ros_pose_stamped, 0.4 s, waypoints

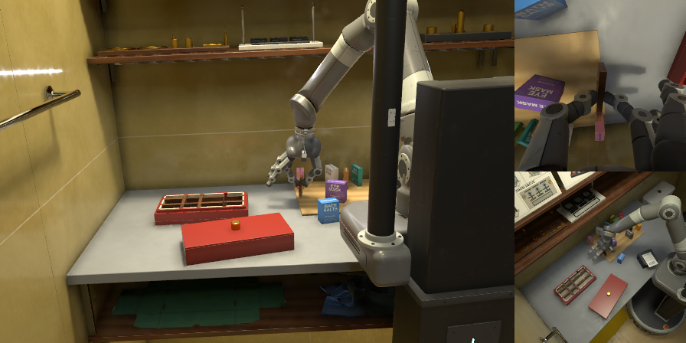R 590 176 89, 21 2 -98, 24 97 7, 4, tips 0 -15 175, 30 105 171, 0 13 178, -30 106 171. Camera -865 492 606, 95 -11 -31, -13 -99 -4
pose: {position: {x: 0.5896, y: 0.1757, z: 0.0890}, orientation: {x: 0.124, y: 0.986, z: 0.023, w: 0.105}}
gripper: {position: 0.0041}
thumb: {thumb_x: 0.0000, thumb_y: -0.0146, thumb_z: 0.1750}
index: {index_x: 0.0303, index_y: 0.1053, index_z: 0.1710}
middle: {middle_x: 0.0000, middle_y: 0.0128, middle_z: 0.1776}
ring: {ring_x: -0.0303, ring_y: 0.1058, ring_z: 0.1706}

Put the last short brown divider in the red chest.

pose: {position: {x: 0.5885, y: 0.2026, z: 0.1009}, orientation: {x: 0.272, y: 0.956, z: 0.006, w: 0.111}}
gripper: {position: 0.0000}
thumb: {thumb_x: 0.0000, thumb_y: 0.0076, thumb_z: 0.1633}
index: {index_x: 0.0303, index_y: 0.0973, index_z: 0.1750}
middle: {middle_x: 0.0000, middle_y: -0.0222, middle_z: 0.1576}
ring: {ring_x: -0.0303, ring_y: 0.0978, ring_z: 0.1756}
